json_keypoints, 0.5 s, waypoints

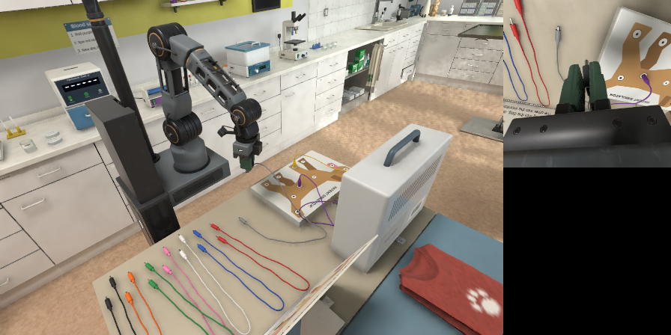R 121 -312 203, -4 7 -100, 90 43 0, 10. Base. Camera -299 -886 699, 49 65 -58, 75 -65 -8
{"arm": {"points": [126.0, -320.6, 322.6, 107.7, -318.3, 203.0, 135.2, -305.2, 202.9]}, "base": [0.0, 0.0, 0.000]}

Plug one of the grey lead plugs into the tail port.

{"arm": {"points": [139.0, -383.5, 309.1, 166.8, -429.2, 201.1, 181.8, -415.4, 201.1]}}
